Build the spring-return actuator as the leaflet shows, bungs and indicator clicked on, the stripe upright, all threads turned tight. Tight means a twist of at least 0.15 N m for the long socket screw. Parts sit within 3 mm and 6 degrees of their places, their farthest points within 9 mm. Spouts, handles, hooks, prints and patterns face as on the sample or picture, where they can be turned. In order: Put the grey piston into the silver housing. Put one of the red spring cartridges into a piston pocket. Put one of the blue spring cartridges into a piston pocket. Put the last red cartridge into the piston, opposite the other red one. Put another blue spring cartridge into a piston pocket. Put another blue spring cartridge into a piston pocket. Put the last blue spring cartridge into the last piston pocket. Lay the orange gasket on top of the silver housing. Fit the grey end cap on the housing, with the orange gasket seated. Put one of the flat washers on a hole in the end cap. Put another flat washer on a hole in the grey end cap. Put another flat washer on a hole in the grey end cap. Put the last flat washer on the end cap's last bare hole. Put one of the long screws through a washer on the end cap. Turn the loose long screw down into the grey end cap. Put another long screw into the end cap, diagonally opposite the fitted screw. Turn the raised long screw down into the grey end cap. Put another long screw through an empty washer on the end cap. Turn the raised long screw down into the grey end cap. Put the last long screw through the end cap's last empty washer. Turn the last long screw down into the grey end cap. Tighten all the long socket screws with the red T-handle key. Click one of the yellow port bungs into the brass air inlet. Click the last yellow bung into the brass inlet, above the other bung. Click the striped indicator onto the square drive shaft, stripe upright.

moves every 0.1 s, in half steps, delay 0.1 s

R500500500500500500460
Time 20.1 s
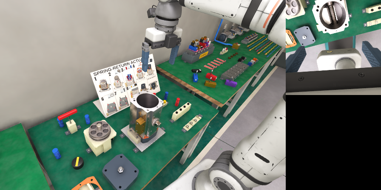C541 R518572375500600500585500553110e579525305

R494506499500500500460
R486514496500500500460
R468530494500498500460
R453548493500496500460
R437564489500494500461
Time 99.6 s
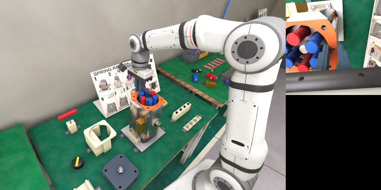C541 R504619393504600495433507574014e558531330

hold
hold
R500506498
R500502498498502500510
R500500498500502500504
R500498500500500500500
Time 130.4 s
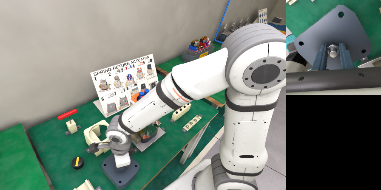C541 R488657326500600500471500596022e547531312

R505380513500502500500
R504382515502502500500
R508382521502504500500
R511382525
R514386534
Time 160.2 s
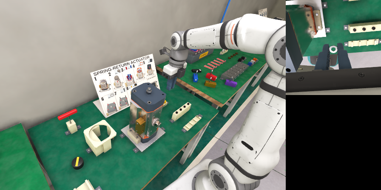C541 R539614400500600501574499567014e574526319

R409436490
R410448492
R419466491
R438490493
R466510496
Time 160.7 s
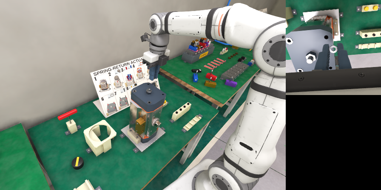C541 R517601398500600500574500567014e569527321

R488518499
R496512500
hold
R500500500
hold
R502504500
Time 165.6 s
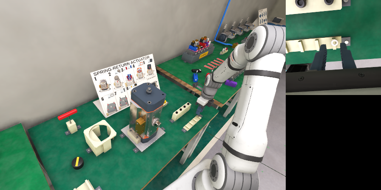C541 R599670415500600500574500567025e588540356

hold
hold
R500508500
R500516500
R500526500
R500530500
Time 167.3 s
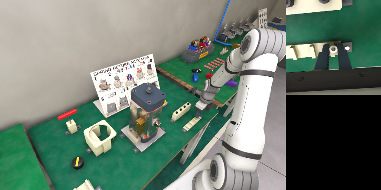C541 R600678415500600500574500567015e590543362

R500492500
R500480500500500500490
R491458495
R477436487
R458420479
R445416474
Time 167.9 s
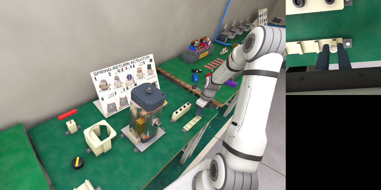C541 R598671414500600501574500567015e588539356

R437416469
R433418466
R429418466
R427420466
R429420466
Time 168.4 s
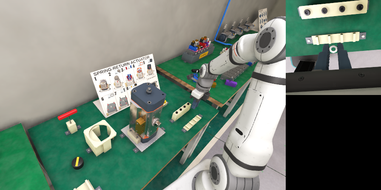C541 R582649406500600501574499567015e580530335

R429420466
R427422466
R428422464
R427422466
R427422466
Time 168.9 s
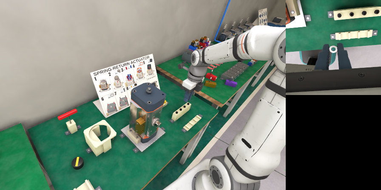C541 R565631398500600501574499567015e577526317

R425424466
R425424466
R424426463
R422430463
R424444463
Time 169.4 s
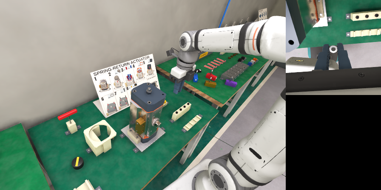C541 R544609388500600501574499567015e579525306

R429462468
R446486476
R469510487
R489518495
hold
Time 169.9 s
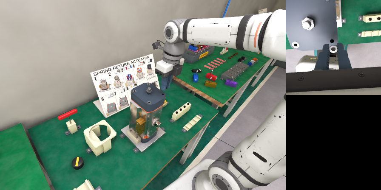C541 R529602381500600500574500567015e580525305

hold
R500500500
hold
R500500500498500498500
R500500500494500495500
R500500500489500491500
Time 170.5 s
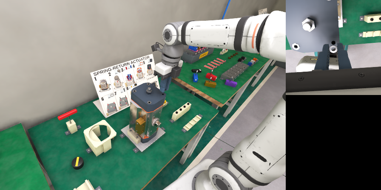C541 R529603381501600499574500567015e579525305

R500500498484500484500
R502498498480500482500
R502498498480500482500
R502498498482500484500
R500500498487500489500
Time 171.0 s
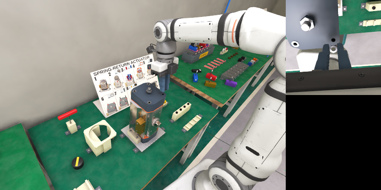C541 R529603381512598486574500567015e573526314

R500500500493500493500
hold
hold
hold
R500506500
R500514500
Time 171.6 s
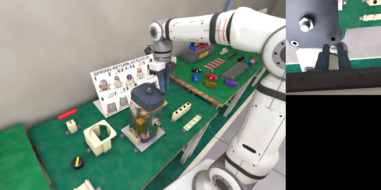C541 R529603380518596480574500567015e570526318

R500516500
R500514500
R500512500
R500510500
R500506500
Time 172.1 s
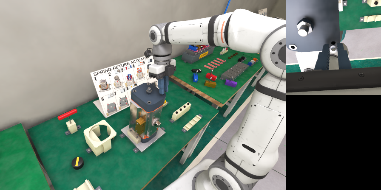C541 R529607381518596480574500567015e570526318

hold
hold
hold
R500500500504500502500
R500500500507500507500
R500500500513500511500
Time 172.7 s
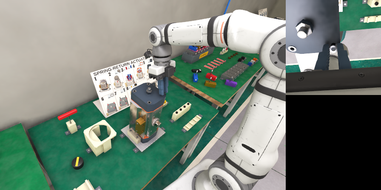C541 R529608381518597481574500567015e570526318

R498500502518500516500
R498500502520500518500
R500500502520500518500
R500500502516500516500
R500502500511500511500
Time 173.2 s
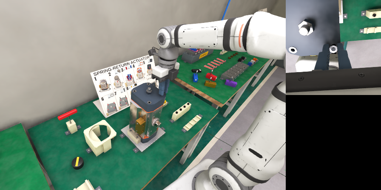C541 R529608381505600495574500567015e576525309

R500508500506500505500
R500512500
R500510500
hold
hold
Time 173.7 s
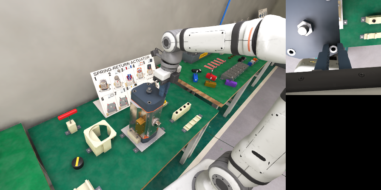C541 R529609381500600501574500567015e578525306

R500500500
R500500500500500500510
R500500500500500500507
hold
hold
R500496500
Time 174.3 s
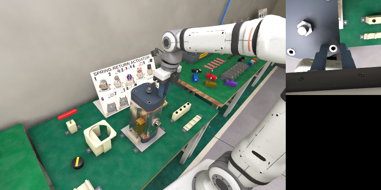C541 R529609381500600500574500567022e579525306

R500486500
R502470500500498500500
R507452507500492500500
R519444514500486500504
R535470530500482500500
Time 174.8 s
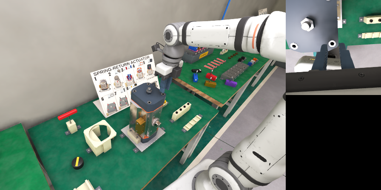C541 R530602382500600500572500570022e579525305

R551508544500480500500
R559548553500476500500
R560570555500472500500
R559582551500468500500
R557586549500466498500
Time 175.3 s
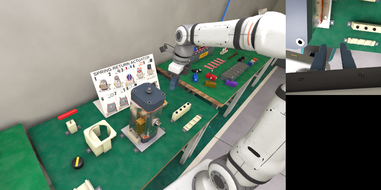C541 R543609393499600500556501583026e577525309

R553590546502466498500
R551594544502466498500
R548596542502468500500
R542600537500468500500
R537602532500470500500
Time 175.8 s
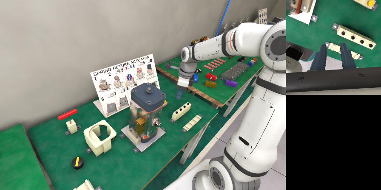C541 R556633405499600500529500596026e575527324

R531602528502472498500
R524592521502476498500
R515580512502480500500
R507558507500486500500
R502538502500492500500
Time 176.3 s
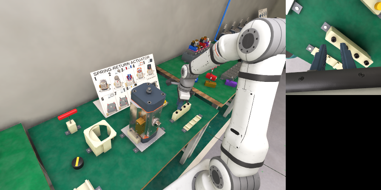C541 R562657410499600500507500600026e573533343

R500518500
hold
hold
hold
R500506500
R500516500
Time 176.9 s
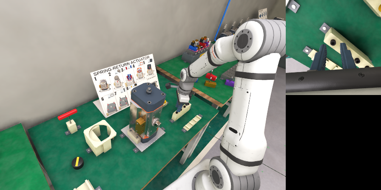C541 R563660410500600500505500600026e573534346

R500528500
R500532500
R500528500
R500518500
R500510500
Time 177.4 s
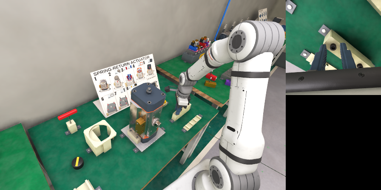C541 R563666410500600500505500600026e572537351

hold
hold
R500498500500500500482
hold
hold
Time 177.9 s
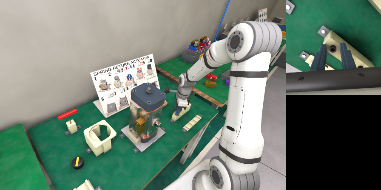C541 R563668410500600500505500600026e572537352

hold
hold
hold
R500498498
R500486498
R500470500
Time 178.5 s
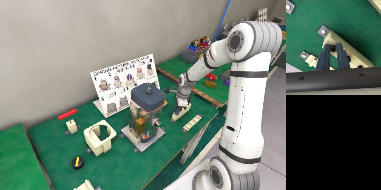C541 R563667410500600500505500600012e572537352

R500450500
R500436500
R496424496500494500500
R493418493500488500500
R482412484500478500500
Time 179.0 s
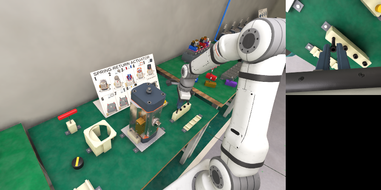C541 R562652410500600500503500600012e573533342

R471406475500470500500
R461406468500464500500
R462410466500464500500
R461416468500462500500
R462420466498462500500
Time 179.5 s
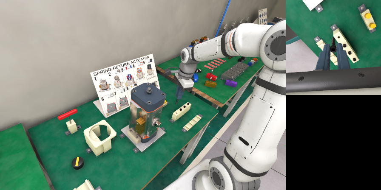C541 R554629403500600501475499597012e574527324

R462422466498462500500
R463424468500464500500
R463424468500462502500
R461422468500462502500
R460422465498462500500
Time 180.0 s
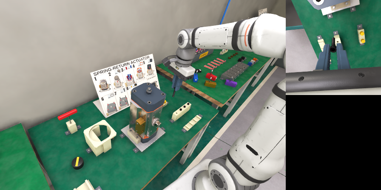C541 R544609394500600501444499583012e577525311

R458420463498464500500
R456422463500464500500
R456426461500466500500
R458446461500472500500
R461468468498480502500
